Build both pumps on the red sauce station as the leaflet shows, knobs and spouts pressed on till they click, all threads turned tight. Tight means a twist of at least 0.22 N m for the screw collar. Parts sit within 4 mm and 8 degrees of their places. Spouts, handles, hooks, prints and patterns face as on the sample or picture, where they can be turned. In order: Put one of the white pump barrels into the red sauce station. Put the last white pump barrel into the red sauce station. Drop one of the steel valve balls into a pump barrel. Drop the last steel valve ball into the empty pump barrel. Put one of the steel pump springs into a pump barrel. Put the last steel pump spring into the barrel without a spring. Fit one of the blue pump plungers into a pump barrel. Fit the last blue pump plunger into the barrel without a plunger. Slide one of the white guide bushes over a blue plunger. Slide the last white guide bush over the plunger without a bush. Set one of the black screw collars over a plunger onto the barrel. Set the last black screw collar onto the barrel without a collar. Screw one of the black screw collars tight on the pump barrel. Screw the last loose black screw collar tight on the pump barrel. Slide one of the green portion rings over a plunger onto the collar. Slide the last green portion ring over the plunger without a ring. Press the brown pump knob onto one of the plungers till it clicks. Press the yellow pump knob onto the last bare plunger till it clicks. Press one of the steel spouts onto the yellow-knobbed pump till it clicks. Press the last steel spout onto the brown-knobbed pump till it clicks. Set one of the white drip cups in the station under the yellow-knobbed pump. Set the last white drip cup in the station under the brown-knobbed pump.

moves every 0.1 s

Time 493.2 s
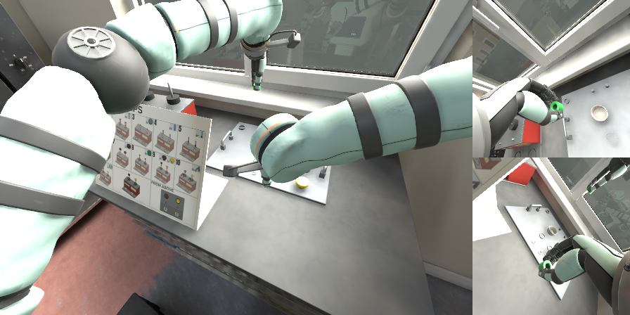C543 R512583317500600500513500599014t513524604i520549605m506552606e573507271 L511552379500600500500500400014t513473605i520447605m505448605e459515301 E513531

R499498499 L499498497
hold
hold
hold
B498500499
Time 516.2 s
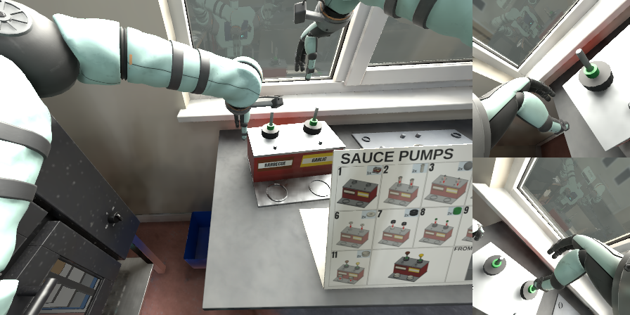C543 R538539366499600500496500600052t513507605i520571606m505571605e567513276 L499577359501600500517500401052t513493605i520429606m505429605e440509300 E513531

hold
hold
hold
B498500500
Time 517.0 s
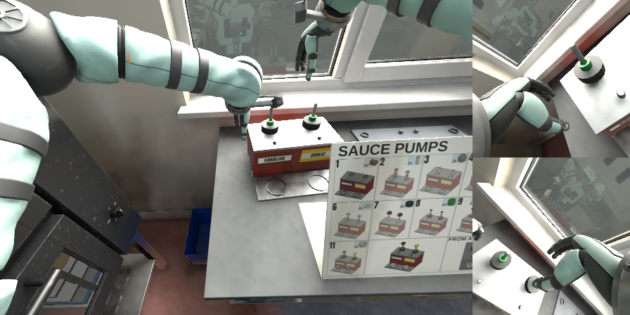C543 R538540365499600500496500600052t513507605i520571606m505571605e568512273 L498577358501600500517499401052t513493605i520428606m505429605e439508297 E513531

R499496493 B453496498
B447495498
B441495497
L500499500 B437495497
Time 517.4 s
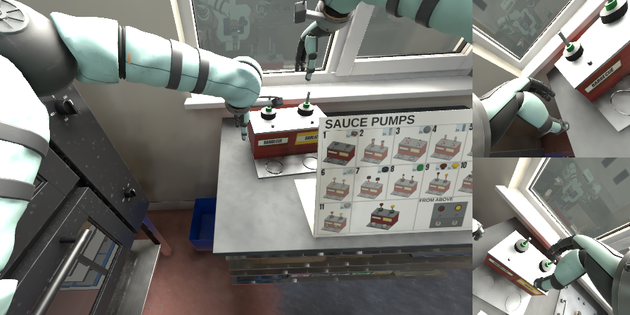C543 R538539365499600500496500600052t513507605i520571606m505571605e567513275 L498577359501600500517500401052t513493605i520428606m505429605e440508299 E513531

B434494497
B434494496
B434495496
B437495497
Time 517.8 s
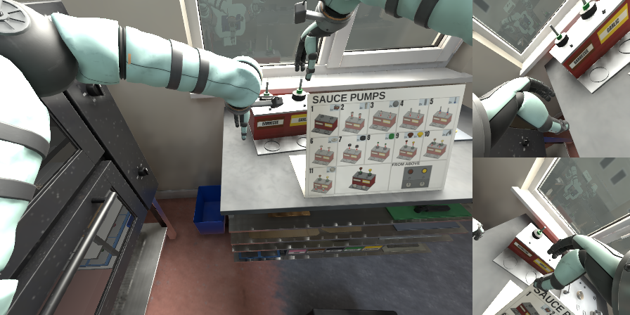C543 R538539366499600500496500600052t513507605i520571606m505571605e567513276 L498577360501600500517500401052t513493605i520428606m505429605e440509301 E513531

B440495497
B445495497
B453496498
B461497499
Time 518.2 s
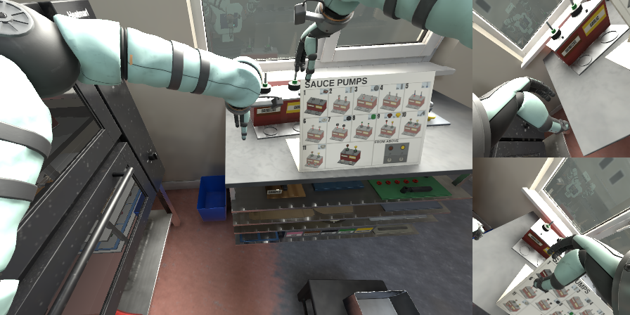C543 R538539366499600500496500600052t513507605i520571606m505571605e567514274 L498577360501600500517500401052t513493605i520428606m505429605e440509299 E513531

B469497499
B478498499
B489499499
B497497497
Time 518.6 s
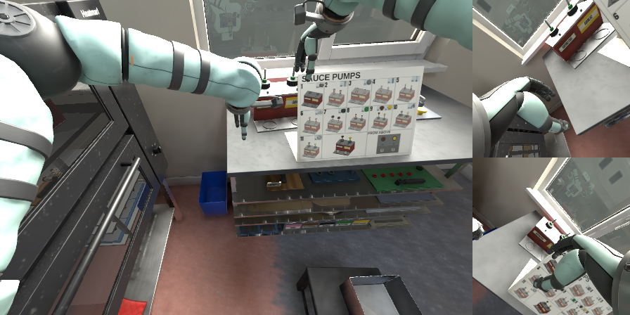C543 R538539366499600500496500600052t513507605i520571606m505571605e567514277 L499577360501600500517500401052t513493605i520428606m505429605e440509302 E513531

B500490491
B500480483
B499469474
B498458465
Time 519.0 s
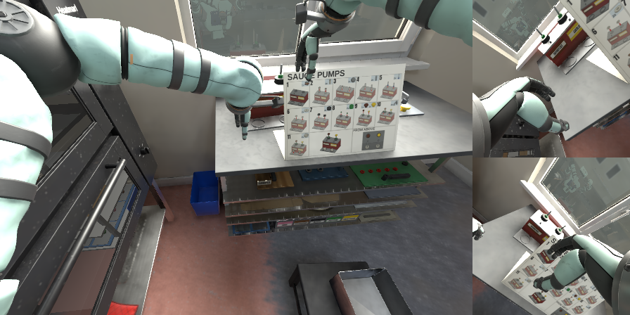C543 R539540366500600500496500600052t513507605i520571606m505571605e570513274 L500577359501600500517499401052t513493605i520428606m505429605e443508299 E513531

B497450457
B496444452
B496439448
B496436445
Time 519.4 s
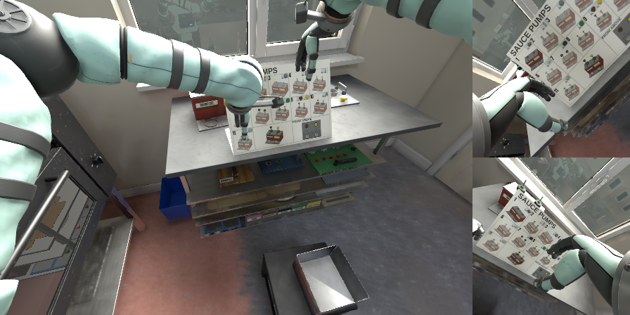C543 R538539366499600500496500600052t513507605i520571606m505571605e568513275 L499577359501600500517500401052t513493605i520428606m505429605e440508300 E513531

B495435443
B495436444
B495438446
B496442450
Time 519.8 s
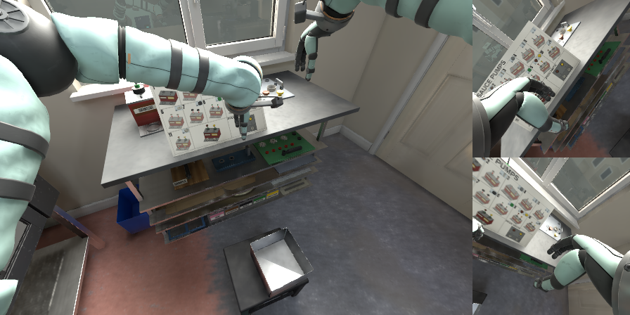C543 R538539365499600500496500600052t513507605i520571606m505571605e567513275 L498577359500600500517500401052t513493605i520428606m505429605e439508299 E513531

B497448455
B498456462
B498464470
B499475478
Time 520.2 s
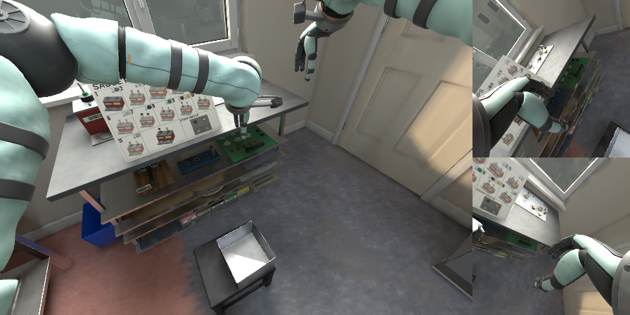C543 R538539366499600500496500600052t513507605i520571606m505571605e565513276 L498577360500600500517500401052t513493605i520428606m505429605e438509300 E513531

B499486487
hold
hold
hold
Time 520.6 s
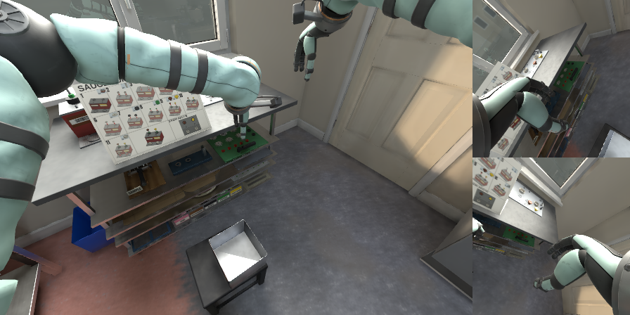C543 R538539366499600500496500600052t513507605i520571606m505571605e566513276 L498577360501600500517500401052t513493605i520428606m505429605e439509300 E513531

hold
hold
hold
hold
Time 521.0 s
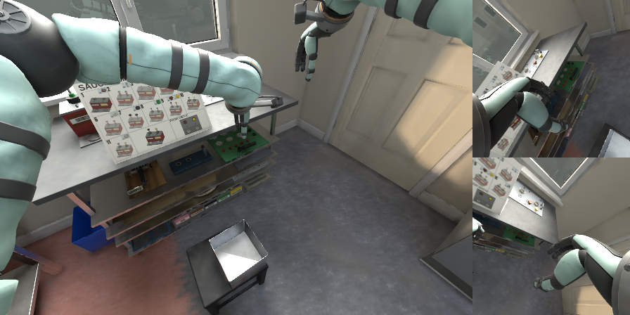C543 R538539366499600500496500600052t513507605i520571606m505571605e567513275 L498577359500600500517500401052t513493605i520428606m505429605e439509300 E513531

hold
hold
hold
B501499501
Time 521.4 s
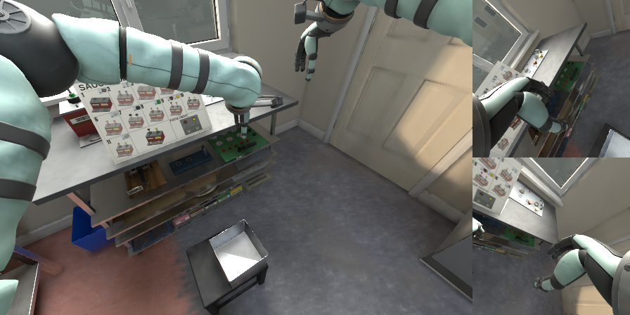C543 R538539366499600500496500600052t513507605i520571606m505571605e567513275 L498577360501600500517500401052t513493605i520428606m505429605e440509300 E513531

B503496503
B506490506
B511483511
B515477515
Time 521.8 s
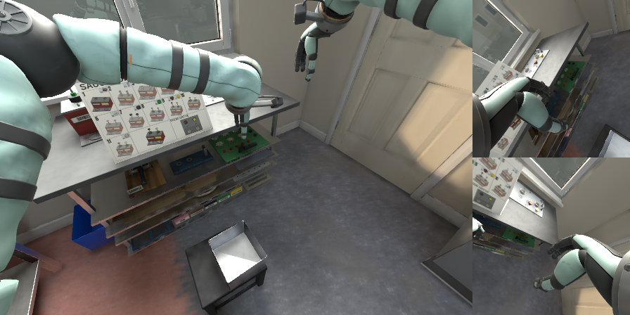C543 R539539366500600500496500600052t513507605i520571606m505571605e569513276 L499577360501600500517500401052t513493605i520428606m505429605e441509301 E513531

B518472518
B522468522
B526463526
B529458528
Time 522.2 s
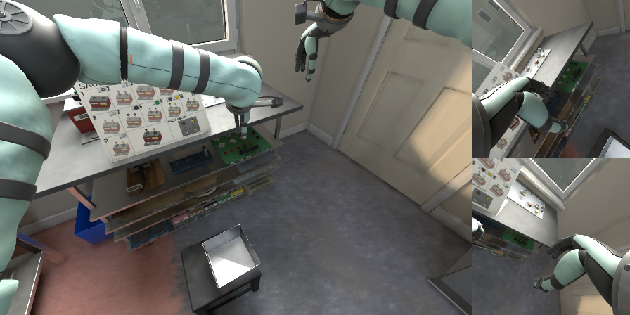C543 R538539366499600500496500600052t513507605i520571606m505571605e568513276 L499577360501600500517500401052t513493605i520428606m505429605e440509301 E513531

B531454531
B534451534
B536448535
B538445537
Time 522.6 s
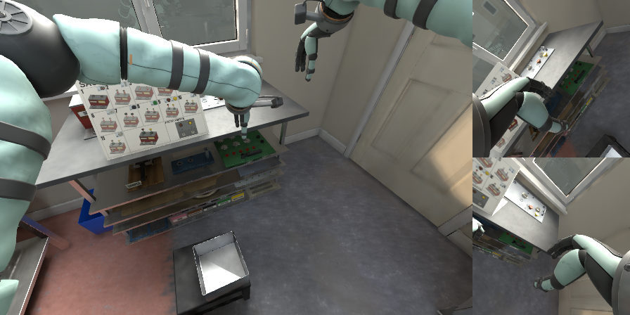C543 R538539366499600500496500600052t513507605i520571606m505571605e570513278 L499577360501600500517500401052t513493605i520428606m505429605e442509301 E513531

B539443538
B540443539
B541442540
B541442540
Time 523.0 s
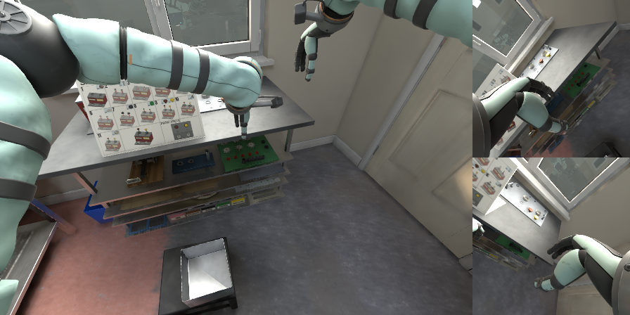C543 R538539366499600500496500600052t513507605i520571606m505571605e567513276 L498577360501600500517500401052t513493605i520428606m505429605e440509300 E513531

B540442539
B539444538
B538446537
B536448536
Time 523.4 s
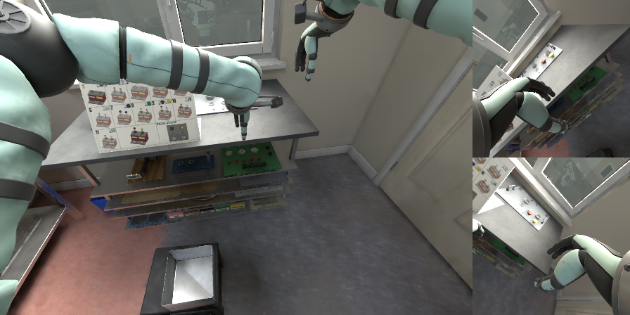C543 R538539366499600500496500600052t513507605i520571606m505571605e567513276 L498577360500600500517500401052t513493605i520428606m505429605e439509300 E513531

B534451533
B532454531
B529458528
B525463525
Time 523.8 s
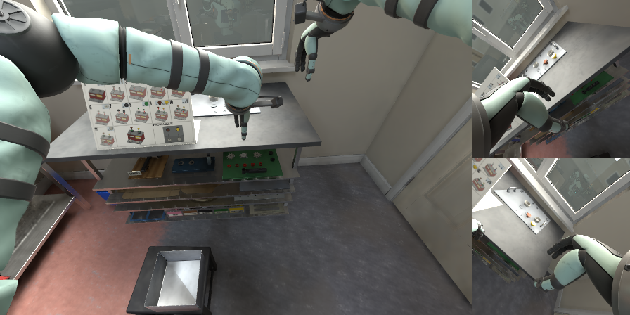C543 R538539366499600500496500600052t513507605i520571606m505571605e567513275 L498577359500600500517500401052t513493605i520428606m505429605e439509300 E513531

B522468522
B518473519
B515478515
B511484511
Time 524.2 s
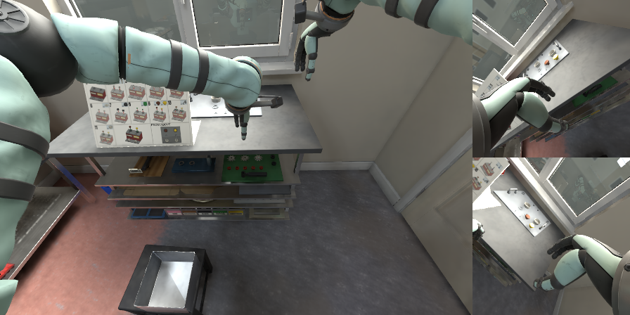C543 R538539366499600500496500600052t513507605i520571606m505571605e567513275 L498577359500600500517500401052t513493605i520428606m505429605e439508300 E513531

B507490507
B503496503
B503499501
B509501502
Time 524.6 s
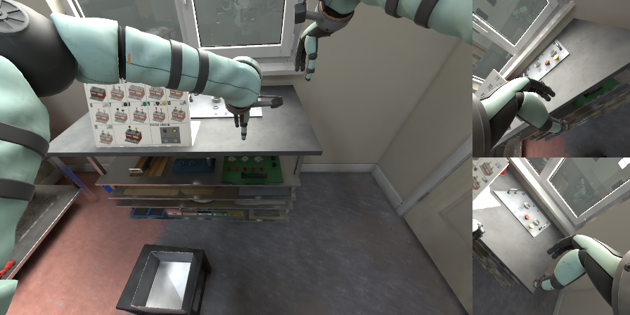C543 R538539366499600500496500600052t513507605i520571606m505571605e567513275 L498577359501600500517500401052t513493605i520428606m505429605e439508300 E513531

B517501504
B525501505
B531502506
B538503508
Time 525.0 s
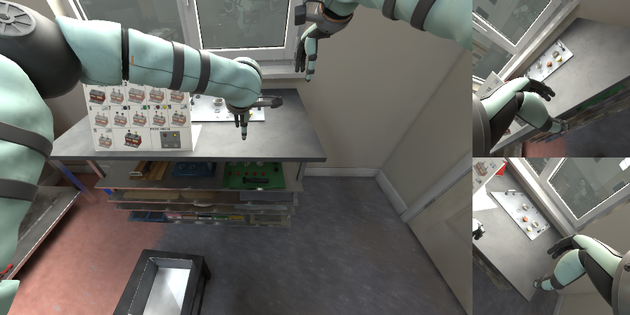C543 R538540366499600500496500600052t513507605i520571606m505571605e567514277 L498577360501600500517500401052t513493605i520428606m505429605e440509301 E513531

B543503510
B548503511
B552503512
B555503512
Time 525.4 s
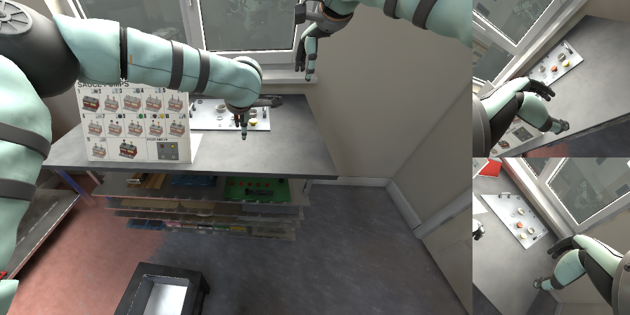C543 R538539366499600500496500600052t513507605i520571606m505571605e567513276 L499577360501600500517500401052t513493605i520428606m505429605e440509301 E513531

B558504513
B559504513
B560504513
B559504513
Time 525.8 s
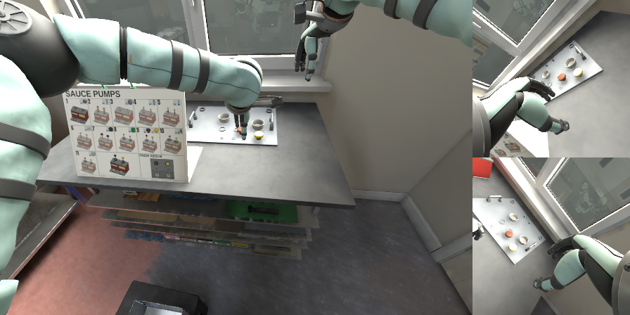C543 R538539366499600500496500600052t513507605i520571606m505571605e567513275 L498577360501600500517500401052t513493605i520428606m505429605e440509300 E513531

B558504513
B555503512
B552503511
B548503511
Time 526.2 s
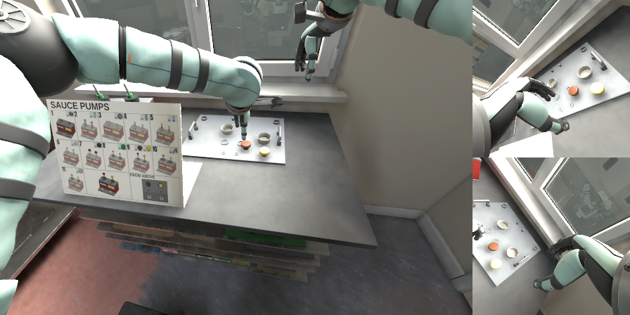C543 R538539366499600500496500600052t513507605i520571606m505571605e567513275 L498577359501600500517500401052t513493605i520428606m505429605e440508299 E513531

B543503510
B538502509
B532502507
B525502505
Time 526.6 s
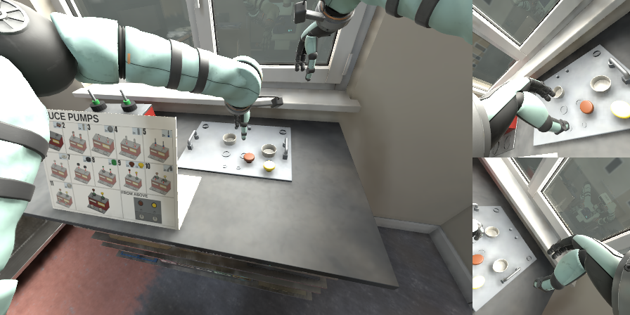C543 R538539365499600500496500600052t513507605i520571606m505571605e568513276 L498577359501600500517500401052t513493605i520428606m505429605e440508300 E513531

B517501504
B510500502
hold
hold
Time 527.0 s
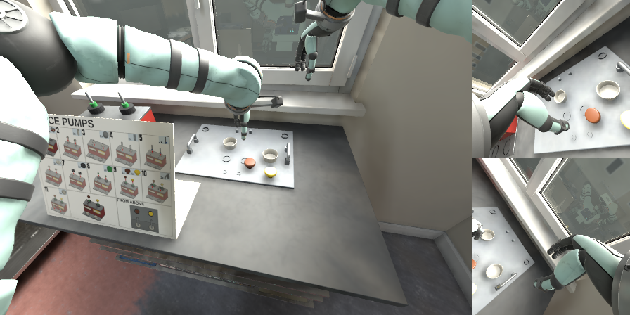C543 R538539365499600500496500600052t513507605i520571606m505571605e568513274 L498577359501600500517500401052t513493605i520428606m505429605e439508299 E513531

hold
hold
hold
hold
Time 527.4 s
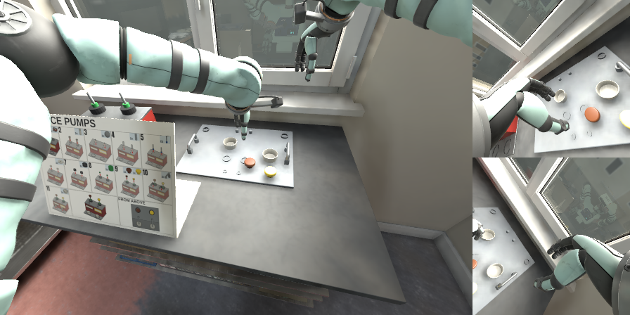C543 R538539366499600500496500600052t513507605i520571606m505571605e567513276 L498577360501600500517500401052t513493605i520428606m505429605e440509300 E513531

hold
hold
hold
hold
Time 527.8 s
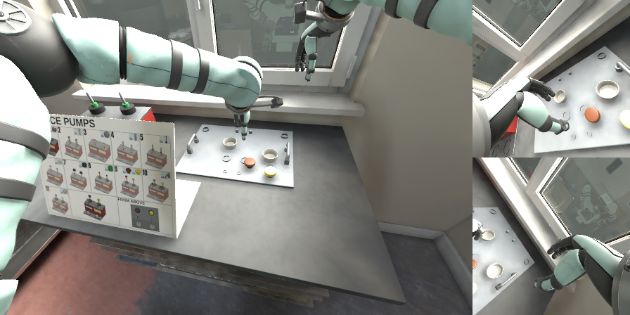C543 R538539366499600500496500600052t513507605i520571606m505571605e567513276 L498577359501600500517500401052t513493605i520428606m505429605e440509300 E513531

L505507500
L509517501500499500500
L510527501
L510535500500498500500
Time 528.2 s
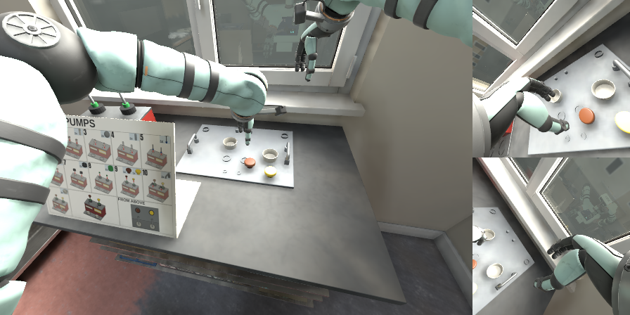C543 R538539366499600500496500600052t513507605i520571606m505571605e567513276 L501582360501600500518500402052t513493605i520428606m505429605e444513302 E513531

L507539499
L504538499501498500500
L502530499
L501521499500499500500
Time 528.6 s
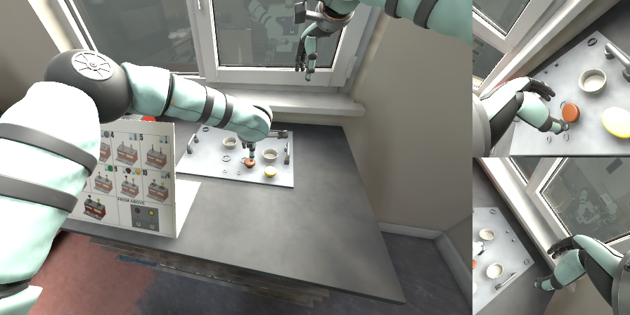C543 R538539366499600500496500600052t513507605i520571606m505571605e567513275 L504601360500600500521500402052t513493605i520428606m505429605e449522305 E513531

L500511499
hold
hold
hold
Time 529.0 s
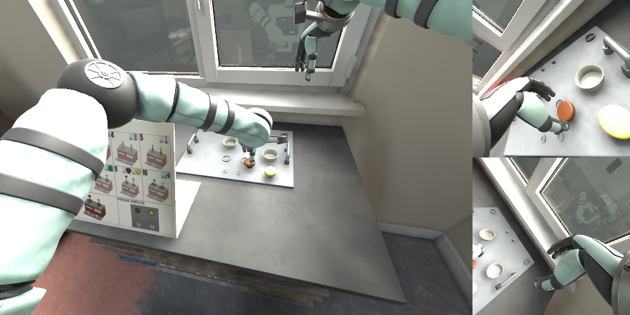C543 R538539366499600500496500600052t513507605i520571606m505571605e567513275 L504604360500600500521500402052t513493605i520428606m505429605e450524306 E513531

L501506498
L502514498
L501514499
L500510499t500497500i500502500m500503500
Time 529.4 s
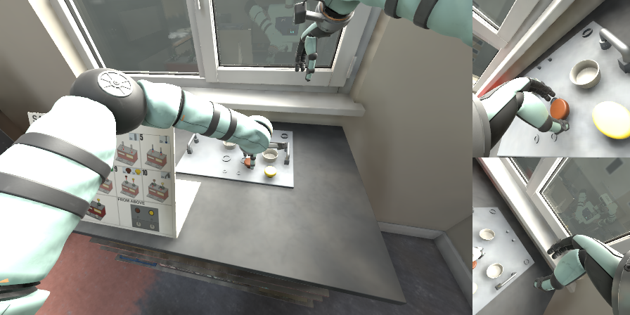C543 R538539366499600500496500600052t513507605i520571606m505571605e567513275 L504609360500600500521500402052t513493605i520428606m505429605e451527307 E513531

L500505498t500495500i500504500m500505500
L500500498501499499500
L500498499501500500500t500496500i500504500m500505500
L499498499500501500500t500496500i500505500m500505500e503501500
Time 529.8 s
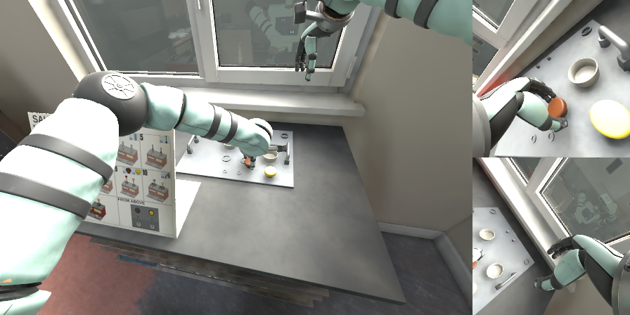C543 R538539366499600500496500600052t513507605i520571606m505571605e567513275 L505611360500600500521500402042t513488605i520433606m505434605e452528307 E513531

Lt500496500i500505500m500505500
Lt500496500i500505500m500505500
Lt500496500i500506500m500505500
Lt499500500i500506500m500500501
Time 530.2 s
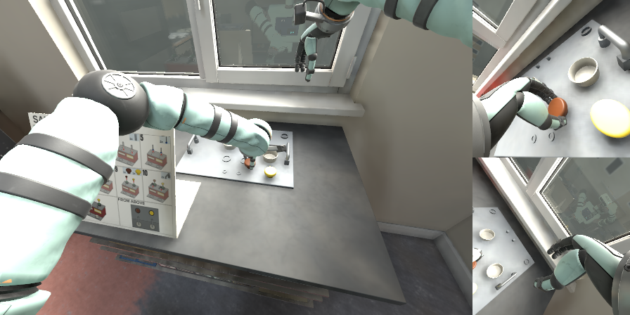C543 R538540366499600500496500600052t513507605i520571606m505571605e567513276 L504611360501600500521500402034t513486605i520439606m505439605e452527307 E513531

Lt500493499i500504499m500503499
Lt502476494i499510497m500510496
L500497499t504462485i498517494m499517493
L500486499t505459482i497520493m499519492
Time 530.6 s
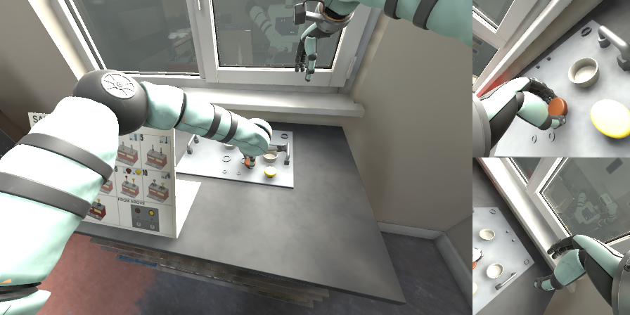C543 R538540366499600500496500600052t513507605i520571606m505571605e567513275 L504611360501600500521500402031t513483604i520440605m505440605e452527307 E513531

L500472499t505459482i497522493m499520492
L499459500
L499450502
L500447506t505460481
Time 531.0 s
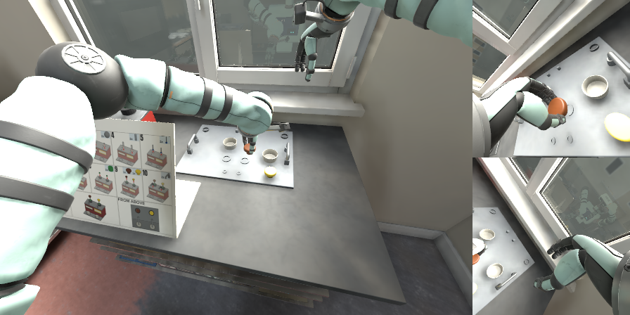C543 R538539366499600500496500600052t513507605i520571606m505571605e567513276 L504592362501600500521500402030t513483604i520440605m505441605e449519305 E513531

L499447511
L499449517500502500500
R500501498 L498452522500505500500
R497510495500496500500 L497455526500506500500
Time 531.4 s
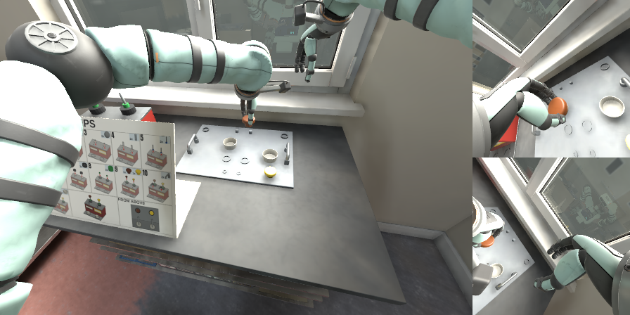C543 R538541366499600500495500600052t513507605i520571606m505571605e568513276 L504570370501600500516499401030t513482604i520439605m505440605e447514302 E513531

R493522492500492500500 L497459529500506500500
R490534489500489500500 L499468526501505500500
R489542487500487500500 L499478520501504500500
R488546485500485501500 L499489510
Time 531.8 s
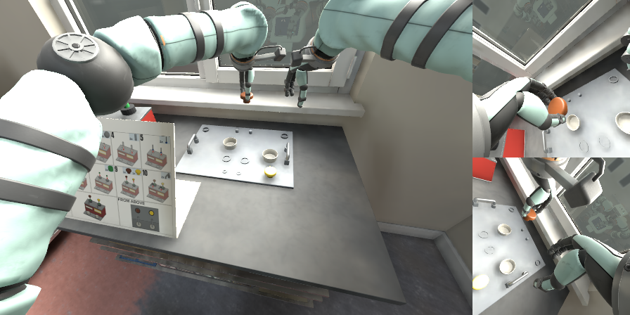C543 R534554362500600500481500598052t513507605i520571606m505571605e577518275 L503559381501600499510499400030t513482604i520439605m505440605e452517303 E513531

R487547485500484501500
R487546486500485500500e511524504 L499498499
R486546486500485500500e507525505 L499498498501500500500
R486547486499485500500e506531505
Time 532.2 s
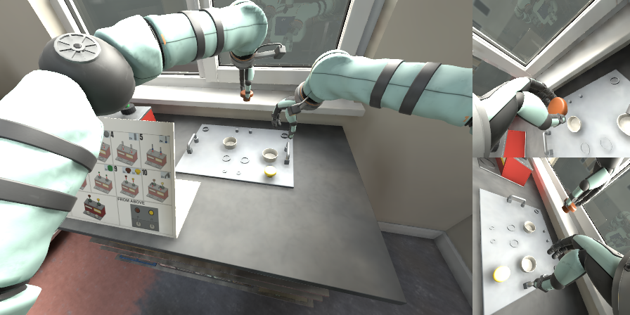C543 R528578355500600500455500590052t513507605i520571606m505571605e583528276 L503558381501600500509500400030t513482604i520439605m505440605e452517303 E513531

R487547486499484500500e504532505
R487546486500485500500
R488544487500486501500
R490535489500488501500
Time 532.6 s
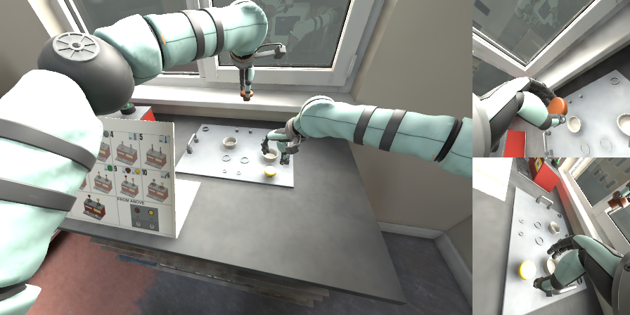C543 R522599350499600500437500577052t513507605i520571606m505571605e585541277 L503558381501600500509500400030t513482604i520439605m505440605e452517303 E513531

R492525491500491500500 L499498498
R495513494 Lt503461482i498523492
R499503498500499500500
hold
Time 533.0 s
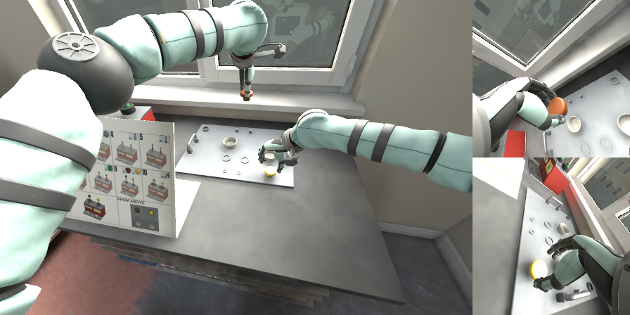C543 R521604349499600500432500573052t513507605i520571606m505571605e585547278 L503558381501600500509500400029t512482604i521440605m505440605e452517303 E513531

hold
hold
hold
hold
Lt506460482m499521491
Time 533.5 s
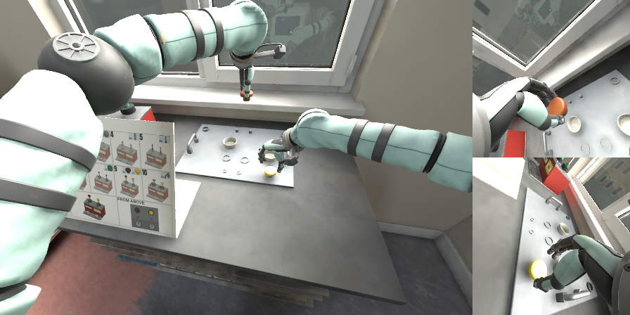C543 R521604349499600500432500573052t513507605i520571606m505571605e585547278 L503558381501600500509500400029t511482604i522440605m505440605e452517303 E513531

R500498499
hold
hold
R500506498
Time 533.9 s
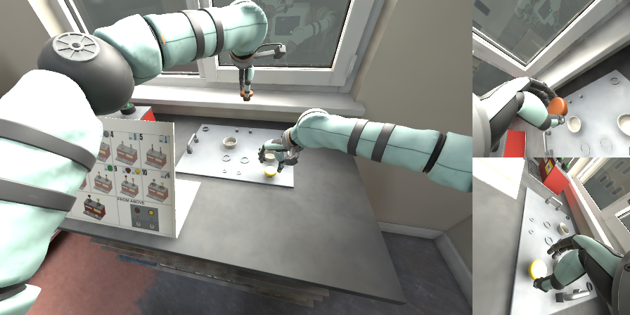C543 R521604349499600500432500573052t513507605i520571606m505571605e585547278 L503558381501600500509500400029t511482604i522440605m503441605e452517303 E513531

R500513498 Lt507460481i495523491
R500514498
R500511498t500503500i500498500m500497500
R500506498t500505500i500496500m500495500
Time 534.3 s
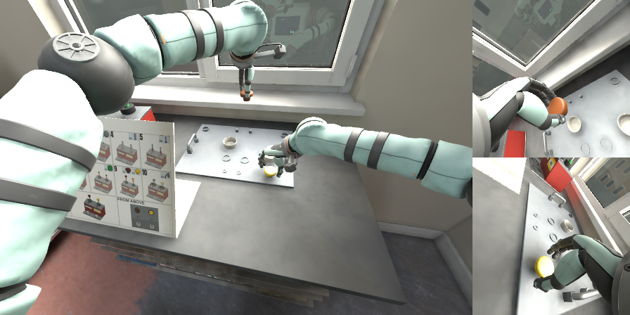C543 R521610349499600500432500573052t513507605i520571606m505571605e585550278 L503558381501600500509500400029t513482604i520440605m503441605e452517303 E513531

R500501498500499500500m500495500
R500498498500500500500t500504500i500496500m500495500
Rt500504500i500495500m500495500
Rt500504500i500495500m500495500
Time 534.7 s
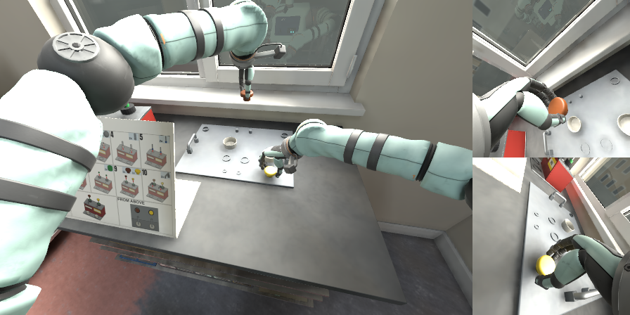C543 R521610349499600500432500573041t513512605i520566606m505565605e585551278 L503558381501600500509500400029t514482604i520440605m503442605e452517303 E513531

R499499499t500504500i500494500m500495500
Rt500504500i500494500m500495500
Rt500499500i500494500m501500500
Rt500507499i500496499m500497499
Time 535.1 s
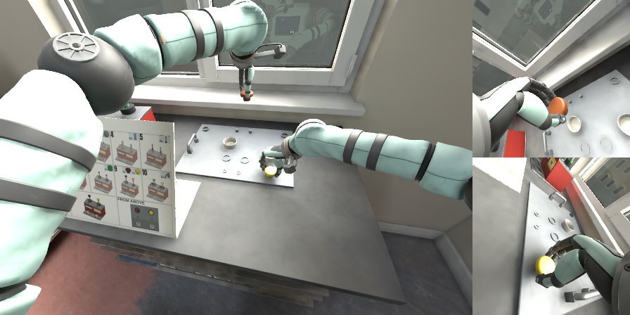C543 R521610349499600500432500573035t513514605i520560606m505561606e585551278 L503558381501600500509500400029t514482604i520440605m503442605e452517303 E513531

Rt502524494i499489497m500489496
Rt503533490i498486496m499485495
Rt503531490i498486496 Lt503460481
R500491499t503531490i498484496m499484495
